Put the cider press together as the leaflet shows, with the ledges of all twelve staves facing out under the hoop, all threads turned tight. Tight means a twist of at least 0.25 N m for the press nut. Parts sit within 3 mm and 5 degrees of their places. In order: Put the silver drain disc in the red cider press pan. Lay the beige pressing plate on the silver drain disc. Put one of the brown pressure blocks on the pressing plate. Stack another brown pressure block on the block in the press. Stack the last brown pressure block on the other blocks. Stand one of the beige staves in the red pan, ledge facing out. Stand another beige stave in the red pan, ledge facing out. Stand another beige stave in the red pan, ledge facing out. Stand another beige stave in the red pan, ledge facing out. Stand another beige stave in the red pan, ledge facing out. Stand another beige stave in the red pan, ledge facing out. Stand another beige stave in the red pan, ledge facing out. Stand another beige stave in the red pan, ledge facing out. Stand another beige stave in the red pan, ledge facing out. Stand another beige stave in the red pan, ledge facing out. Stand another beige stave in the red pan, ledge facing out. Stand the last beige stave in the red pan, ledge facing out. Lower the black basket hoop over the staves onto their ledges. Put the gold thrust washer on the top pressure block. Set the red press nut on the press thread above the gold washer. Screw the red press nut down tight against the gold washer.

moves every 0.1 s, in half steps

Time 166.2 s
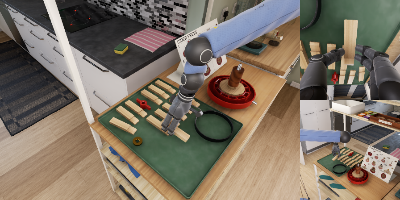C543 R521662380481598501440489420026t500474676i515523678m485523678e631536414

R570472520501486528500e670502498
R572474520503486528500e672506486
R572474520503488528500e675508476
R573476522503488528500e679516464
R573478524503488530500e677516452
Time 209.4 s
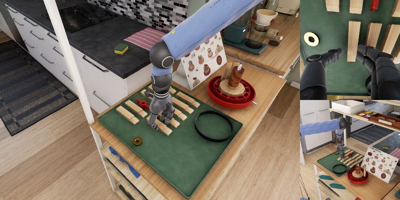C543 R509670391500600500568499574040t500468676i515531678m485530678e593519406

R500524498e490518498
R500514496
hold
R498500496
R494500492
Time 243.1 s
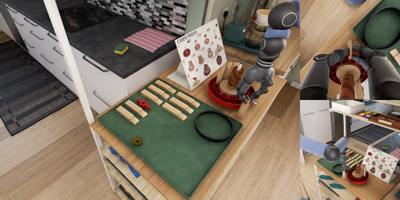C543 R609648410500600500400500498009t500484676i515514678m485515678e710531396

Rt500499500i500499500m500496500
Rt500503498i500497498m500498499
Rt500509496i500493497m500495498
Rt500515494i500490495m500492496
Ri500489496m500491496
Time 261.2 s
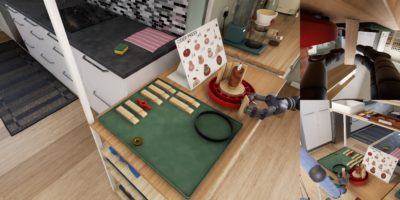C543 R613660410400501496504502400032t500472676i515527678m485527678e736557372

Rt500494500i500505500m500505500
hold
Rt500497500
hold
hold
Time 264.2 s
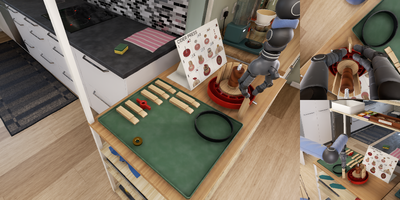C543 R609639410499600501400499497018t500479676i515519678m485519678e715533393

hold
hold
hold
hold
hold
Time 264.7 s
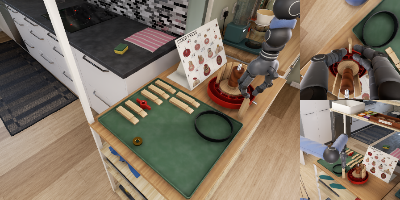C543 R609639410500600500400500497018t500479676i515519678m485519678e712533395

R496498496
hold
R498498496
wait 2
R500506498
R502518496e504496498
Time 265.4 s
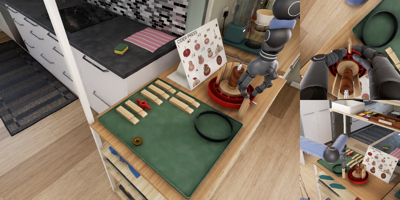C543 R609640410500600500400500497018t500479676i515519678m485519678e712533395

R502528496e498486502
R500530496e494486504
R498526496e498492502
R500518498e496494502
R500510498
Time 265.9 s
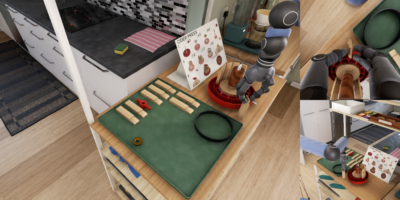C543 R609648409500600500400500497018t500479676i515519678m485519678e710530396

hold
hold
Rt500503500i500496500m500497500
Rt500504500i500495500m500496500
Rt500504500i500495500m500496500
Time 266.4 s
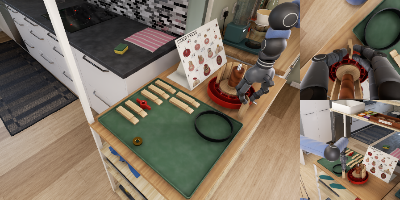C543 R609648409500600500400500497013t500482676i515517678m485517678e710530396

Rt500504500i500495500m500496500
Rt500504500i500495500m500496500
Rt500499500i500498500m500496500
Rt500502499i500498499m500499499
Rt500508497i500494497m500495498
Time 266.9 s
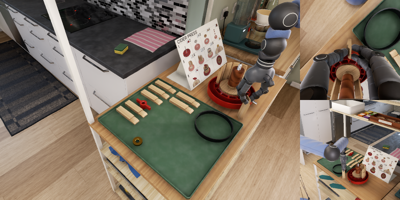C543 R609648409500600500400500497008t500483677i515513679m485514678e710530396

Rt500514494i500490495m500492496
Rt500514494i500490496m500490496
Rt500514494i500490496
hold
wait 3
R500494496
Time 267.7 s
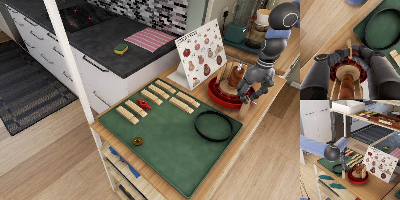C543 R609648409500600500400500497005t500486676i515512678m485514677e710530396

hold
hold
hold
R496474496500494500500e502478500
R492452496500484500500
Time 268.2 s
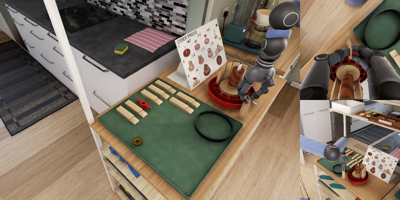C543 R609647409500600500400500495005t500486676i515512678m485514677e710528396

R484442496500454500500
R478446495498426498500e482464510
R472448503498410498500e474462513
R468452511498404498500e468470515
R471462523498404498500e474484513
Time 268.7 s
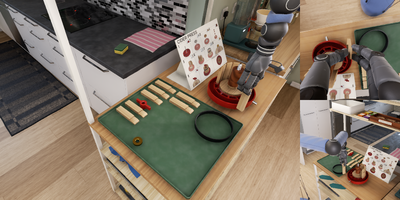C543 R604635410500600500417500444005t500486676i515512678m485514677e705520398

R475466537498406498500e474480513
R477474545498408498500e474484513
R477476553500410500500e472482511
R477480555498410500500e468484513
R479480557498410498500e470484513
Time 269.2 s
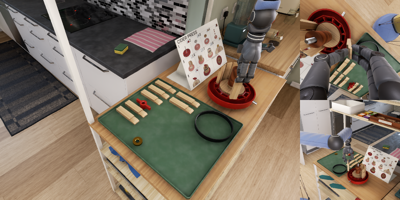C543 R598628422502600499486499401005t500486676i515512678m485514677e697514402

R477482559498410500500e462488515
R479490559500412500500e464490513
R478494561500414500500e464488513
R481500560498416500500e460484513
R479502559498414500500e446454513
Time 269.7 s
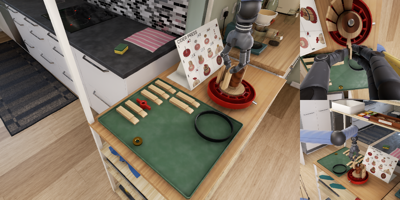C543 R592626440503600498567497426005t500486676i515512678m485514677e687510406

R480510562498414500500e440454513
R482512566500416500500e444474513
R497522552500442500500
R509526534500472500500
R514520514
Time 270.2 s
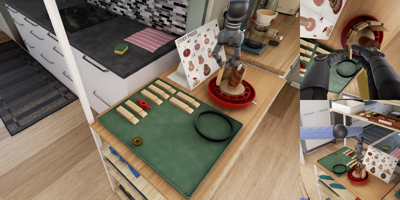C543 R589630454504600498596495474005t500486676i515512678m485514677e675504408

R506506502
hold
hold
hold
hold
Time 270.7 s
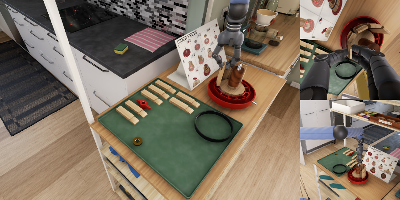C543 R590633455504600499597496475005t500486676i515512678m485514677e675505408

R498500496
R494502496502502502500
R494504494
R494506494502502502500
R496506496
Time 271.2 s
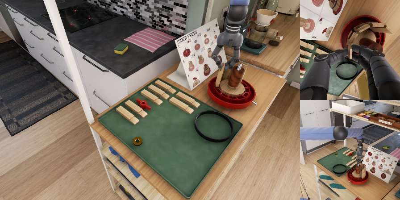C543 R590634455503600499597497474005t500486676i515512678m485514677e676506409

R498506498
R500508498
R500508496
R500508496
R498508496
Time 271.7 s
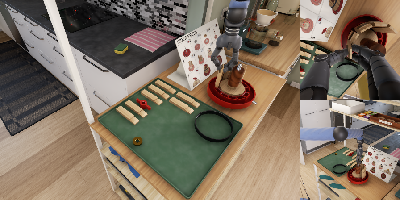C543 R589637455503600500596497474005t500486676i515512678m485514677e675507409

R498508496
R500506496
R500506498
R500506498
R498506496
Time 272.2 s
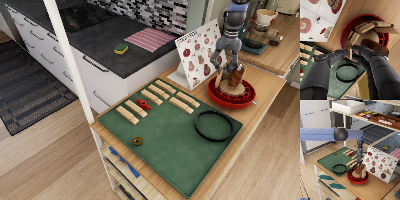C543 R589640455503600500596497474005t500486676i515512678m485514677e675509409

R498508496
R498508496
R500508496
R500496496
hold
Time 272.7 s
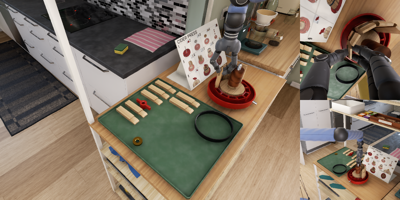C543 R589641455503600500596497474005t500486676i515512678m485513677e675510409

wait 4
Rt500510496i500492497m500491497
Rt500504499i500497499m500497499
Rt500499500i500501500m500501500
Rt500498500i500502500m500502500
Ri500502500m500502500
hold
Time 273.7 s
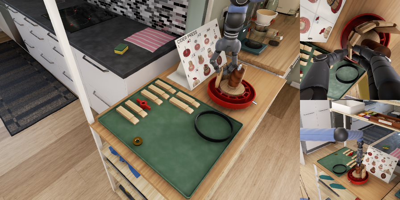C543 R589641455503600500596497474010t500483676i515515678m485516678e675510409

hold
R498478496
R496456496t500497500i500504500m500502500
R478440489500490500500t500488500i500512500m500511500
R456438481498478500500t500486500i500514500m500514500
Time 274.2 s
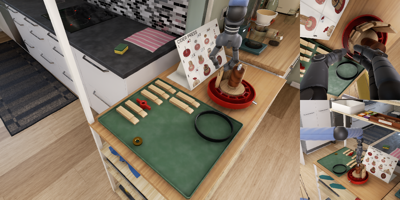C543 R586633454502600500598498478023t500476676i515522678m485522678e675507409

R425464468498462500500i500511500
R401502456498450500500e420494516
R395536445498444502500t500498500e416504516
R403552444500442502500
R415562440500442502500
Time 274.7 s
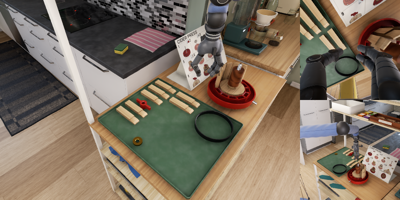C543 R563639442502600500597498524039t500468676i515530678m485530678e657505412

R420566436500444502500
R420568438500444504500
R422570438500444504500
R427572444500450502500
R439572450500458502500e426536500
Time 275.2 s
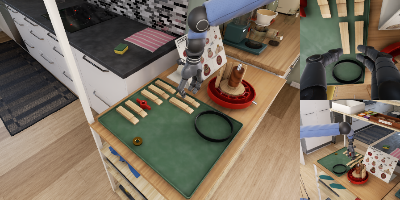C543 R542658427501600500574499567040t500468676i515530678m485531678e636513414

R463564467500474502500e454538501
R484546484500488502500e480534502
R498524496e496522502
Re496512500
hold
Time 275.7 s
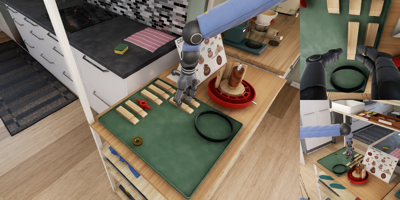C543 R539667424500600500568500573040t500468676i515530678m485531678e628519414

R498496496
hold
hold
R500506498
R500518498
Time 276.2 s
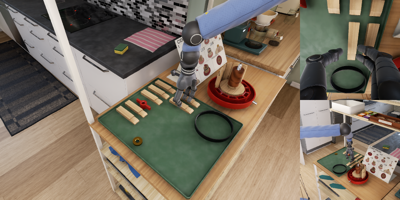C543 R539668424500600500568500573040t500468676i515530678m485531678e628519414

R500528496
R500532496502500502500
R500528496
R500520498
R500508498500500500500
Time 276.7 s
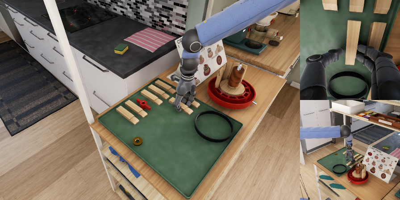C543 R539675424499600500568500573040t500468676i515530678m485531678e627524414

R500502496
R496498494
R492500490
hold
R496498494
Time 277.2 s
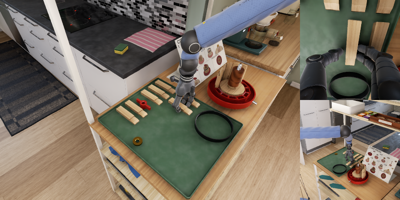C543 R538676423500600500568500573040t500468676i515531678m485531678e626525414

hold
Rt500504500i500495500m500495500
hold
Rt500504500i500495500
Rt500504500i500495500m500496500
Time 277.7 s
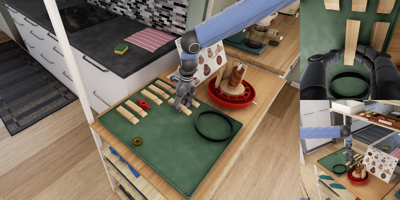C543 R538676423500600500568500573031t500473676i515526678m485526678e626525414

Rt500504500i500495500m500496500
Rt500499500i500499500m500495500
Rt500503499i500497499m500498499
Rt500510497i500492498m500494498
Rt500517494i500488496m500490496
Rt500517494i500487496m500488496
Rt500517494i500486496m500487496
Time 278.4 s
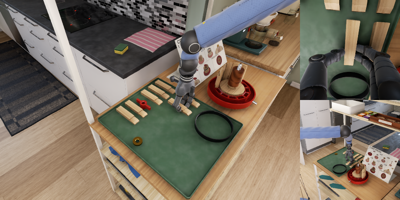C543 R538676423499600500568500573027t500475676i515525678m485524678e626525414

hold
hold
R502476496500502502500
R508454494498508504500e530474503
R524446491496522514500e574470504
R538450483491538524500e626486503
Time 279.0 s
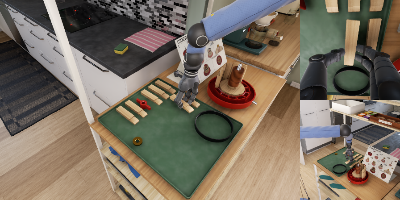C543 R541668422493600499576506565026t500475676i515524678m485524678e634520414

R551458479489546532500e658512496
R553462479487548534500
R551466477485548534500
R551468477483548534500
R553474473481548534500
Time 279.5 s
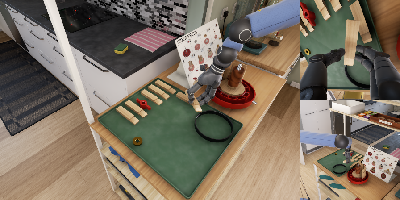C543 R554659417464593496590536526026t500475676i515524678m485524678e676525410

R557476471477548533500
R561478469473546535500e654540436
R565482470469546537500e650538426
R569484466463546539500e646538416
R575488464459548539500e640536407
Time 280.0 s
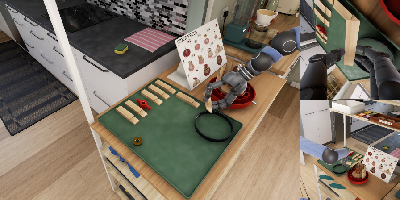C543 R570654409435576494574562476026t500475676i515524678m485524678e715534393

R579488464453546541500e626530405
R579490464449544543500e610520409
R581492470445540545500
R581494474441536545500
R582500484439532545500
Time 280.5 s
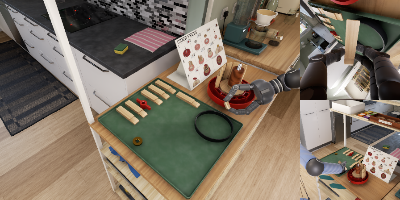C543 R590650402410544494533556424026t500475676i515524678m485524678e741539371

R582506496437526542500
R578512512439520541500
R569514524445514537500
R561518526449512535500
R555528525455510531500e461570525
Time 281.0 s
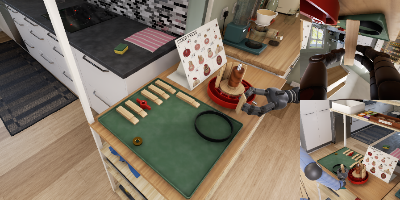C543 R608653407401510495507517402026t500475676i515524678m485524678e743546368

R546536519461508525500e453576529
R526536509478504517500e461566521
R508534498
R498520496
hold
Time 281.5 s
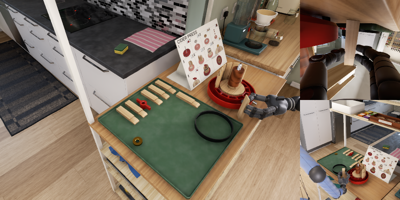C543 R613660410400500497503504400026t500475676i515524678m485524678e736558372

hold
R500498496
hold
hold
Rt500508498i500493498m500493498
Rt500501500i500499500m500499500
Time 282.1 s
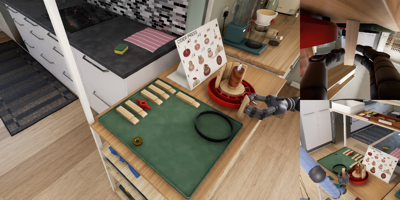C543 R613661410400500497503504400027t500474676i515525678m485524678e736559372

Rt500499500i500501500m500502500
Rt500498500i500503500m500503500
Rt500497500i500504500m500504500
Rt500495500i500506500m500505500
Rt500495500i500504500
Rt500497500m500503500
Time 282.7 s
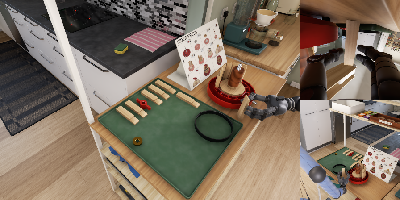C543 R613661410400500497503504400038t500469676i515530678m485529678e736559372

hold
hold
R510494498
R528490499
R544476501504494494500
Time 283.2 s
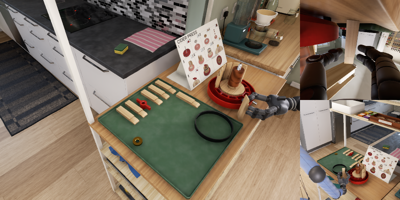C543 R616660410400500497503504400041t500467677i515531678m485531678e737558371

R548456501514486484500e549440465
R538440501521480479500e559424453
R520438498523478479500e551430457
R504442500523476477500e537444465
R500444500523476477500e527452475
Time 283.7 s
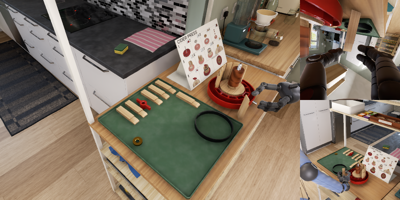C543 R623648410403517483520518404042t500467677i515532678m485531678e750541361

R500444500523474475500
R500440500525474475500
R500440498527474475500t500504500i500495500m500496500
R494446498529472471500t500512500i500488500m500488500
R488452500531468469500t500504499i500496499m500496499
